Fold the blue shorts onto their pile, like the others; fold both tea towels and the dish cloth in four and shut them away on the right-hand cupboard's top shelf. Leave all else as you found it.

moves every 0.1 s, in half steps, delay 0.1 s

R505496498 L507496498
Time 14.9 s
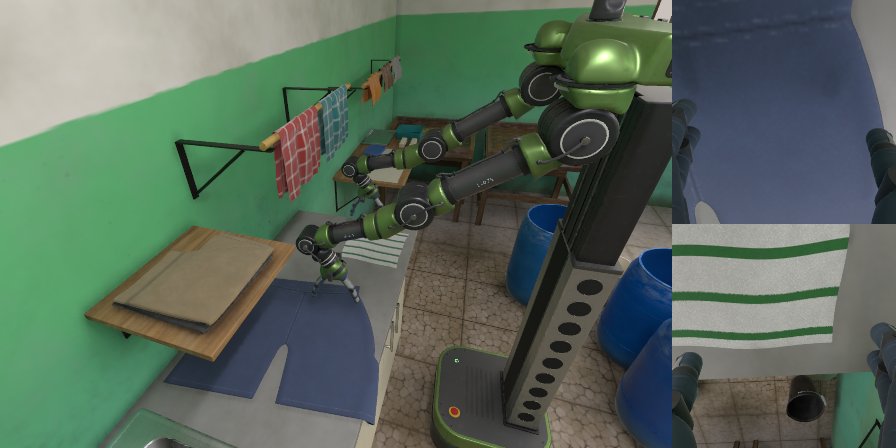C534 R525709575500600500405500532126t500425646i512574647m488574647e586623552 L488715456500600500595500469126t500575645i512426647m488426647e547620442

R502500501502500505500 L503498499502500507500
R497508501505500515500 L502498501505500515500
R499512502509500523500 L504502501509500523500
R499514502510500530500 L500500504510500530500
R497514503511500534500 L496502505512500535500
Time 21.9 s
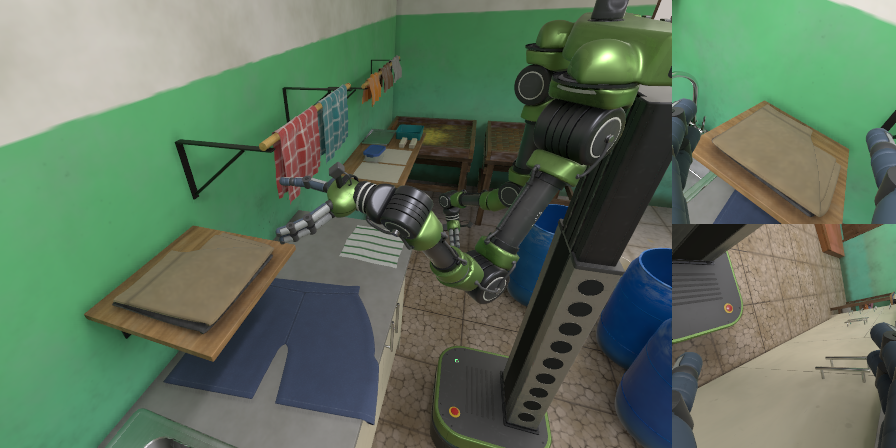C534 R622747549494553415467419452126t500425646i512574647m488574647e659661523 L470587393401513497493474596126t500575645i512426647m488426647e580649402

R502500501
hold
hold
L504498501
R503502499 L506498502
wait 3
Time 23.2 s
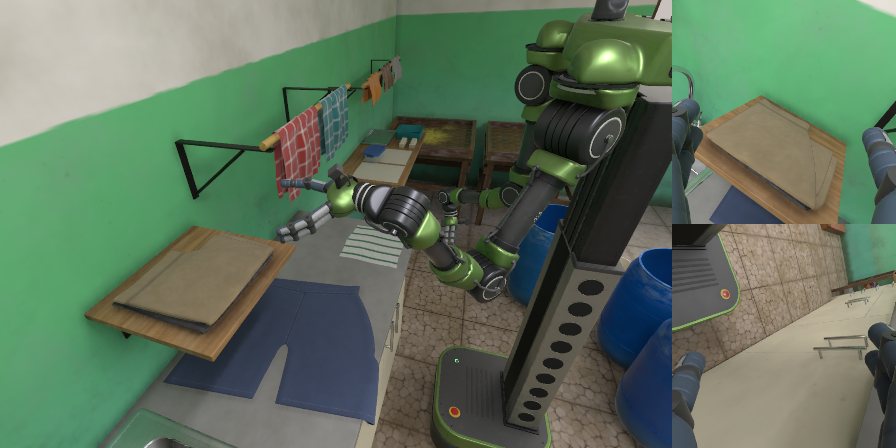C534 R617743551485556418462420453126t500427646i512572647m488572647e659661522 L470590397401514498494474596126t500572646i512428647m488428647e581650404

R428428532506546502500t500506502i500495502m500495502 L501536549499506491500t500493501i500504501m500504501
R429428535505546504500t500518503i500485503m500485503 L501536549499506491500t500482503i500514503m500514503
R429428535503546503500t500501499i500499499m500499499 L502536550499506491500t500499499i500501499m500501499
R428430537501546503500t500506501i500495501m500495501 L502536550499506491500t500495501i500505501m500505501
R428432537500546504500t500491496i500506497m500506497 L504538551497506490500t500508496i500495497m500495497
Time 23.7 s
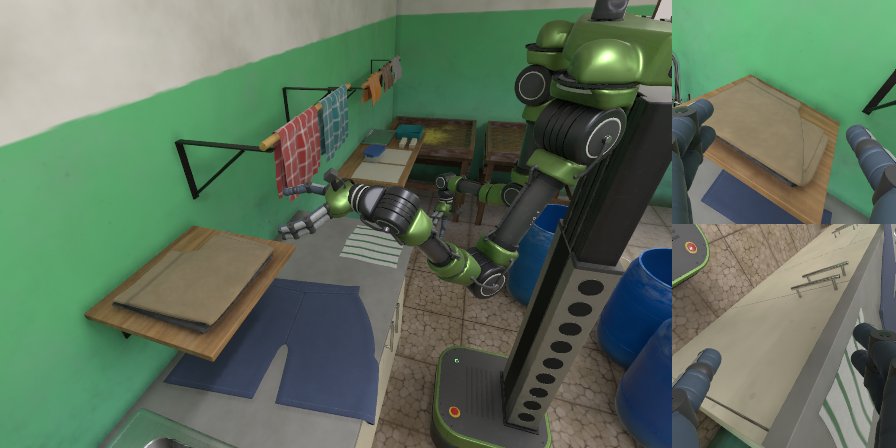C534 R598727560456560433447422465102t500441649i512560650m488560650e660661521 L469599409402522502497475597103t500558649i512439649m488439649e583652409

R430434538499546504500t500501500i500499500m500499500 L505538549497506490500t500500499i500500499m500500499
R433436536499546504500t500513501i500490501m500490501 L507538550497506490500t500490501i500507501m500507501
R433438536496546505500t500499499i500502499m500502499 L509538550497506490500t500499500i500500499m500500499
R435440535494544504500t500509501i500493501m500493501 L511538551497506490500t500490501i500507501m500507501
R437442536493544506500t500493497i500504498m500504498 L511538551497506490500t500506497i500498498m500498498
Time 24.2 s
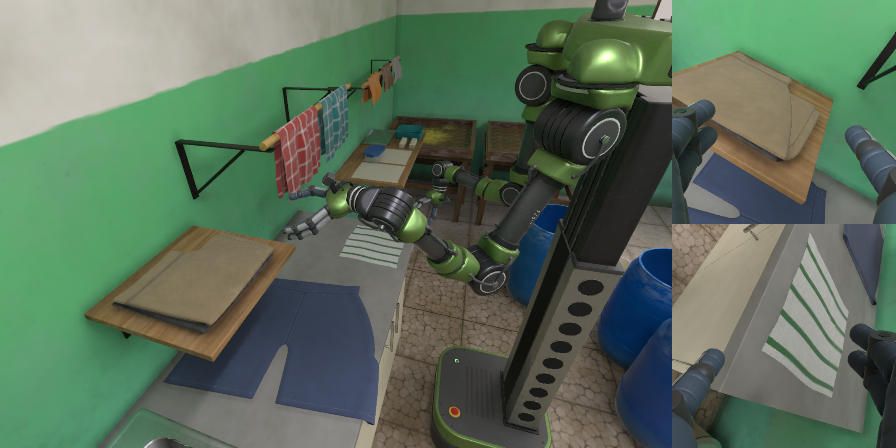C534 R582713568434559452440421486097t500444648i512558649m488558649e659661523 L470608420404529506499477597101t500557648i512440648m488440648e586653414

R437444536492544505500t500504500i500497500m500497500 L511538551497506490500t500498499i500502500m500502500
R440448535490546505500t500495498i500503498m500503498 L513540550497506490500t500506498i500498499m500498499
R440450533489544507500t500505500i500497500m500497500 L513538550497506490500t500495500i500503500m500503500
R444452530487544506500t500517500i500487501m500487501 L516538549497506490500t500502499i500501499m500501499
R446454529485544505500t500499500i500500499m500500499 L518538549497506490500t500495500i500503500m500503500
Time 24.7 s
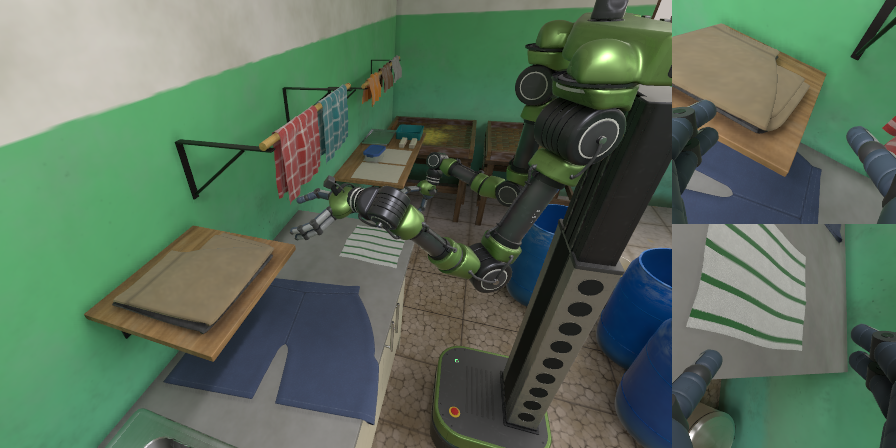C534 R567701576420554474442419511101t500441647i512559647m488559647e657661527 L471617431407536509502479598102t500559646i512440647m488440647e590655417

R450456526483544504500t500506500i500494500m500494500 L520540548495506490500t500501499i500501499m500501499
R450458524483542504500t500492498i500504498m500504498 L520538548495506492500t500499500i500502500m500502500
R453458523481540506500 L520540548495506492500t500496500i500503500m500503500
R456462520479540505500t500496498i500502499m500502499 L522540549495506490500t500498500
R459462517477540504500i500499500m500499500 L523540547495506490500t500495500i500504500m500504500
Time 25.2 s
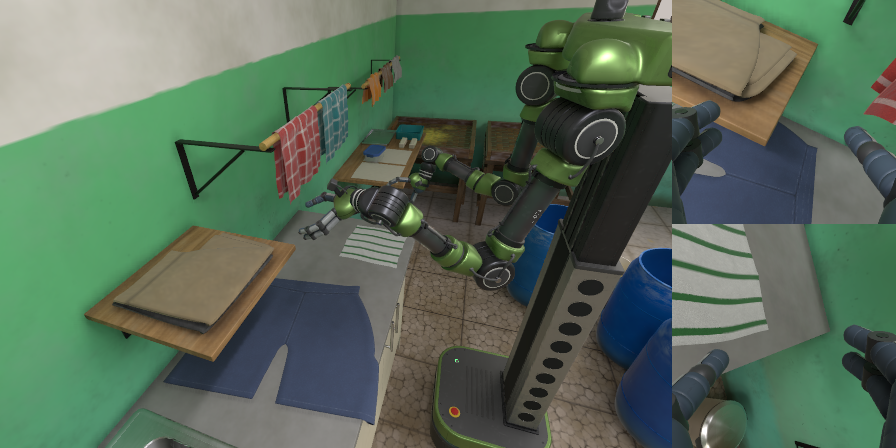C534 R555691583413549495453420538092t500445646i512555647m488555647e654661530 L475626442410543512504482598096t500556645i512444647m488444647e594657421

R460464515477540504500i500499500m500499500 L525538546495506490500t500499500
R462464509475538503500t500506501i500495501m500495501 L525538546495506492500t500495500i500503500m500503500
R466466506473538503500t500503500i500497500m500497500 L528538545495506492500t500489500i500507500m500507500
R469466503473536503500t500507500i500495500m500495500 L530540546495508492500t500497500i500502500m500502500
R472466500471534502500t500515500i500490500m500490500 L530540544495508492500t500493500i500507500m500507500
